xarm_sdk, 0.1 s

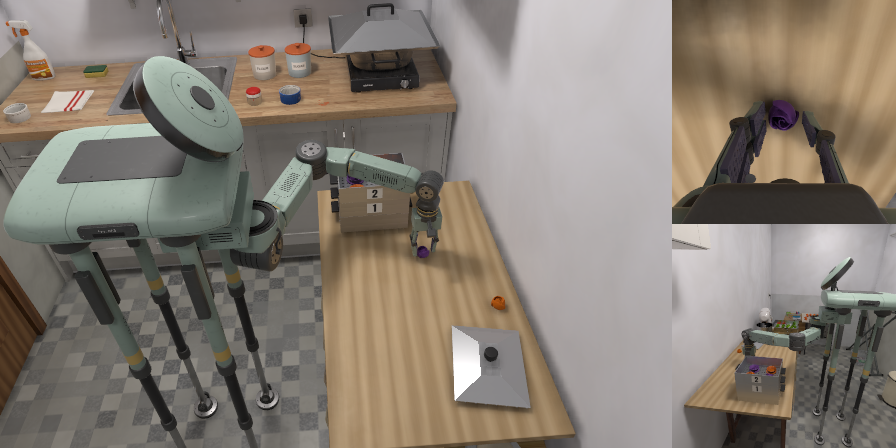R 712 199 155, 0 0 -100, 100 1 0, 48. Base. Camera 428 -971 1311, 1 75 -66, 100 -5 -4
arm.set_servo_cartesian([712.1, 199.5, 155.3, -180.0, 0.0, 90.6])
arm.set_gripper_position(338)
base.move(0.0, 0.0, 0.0)

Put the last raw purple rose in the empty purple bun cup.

arm.set_servo_cartesian([712.2, 199.5, 155.2, -180.1, 0.0, 90.6])
arm.set_gripper_position(231)
base.move(0.0, 0.2, 0.0)
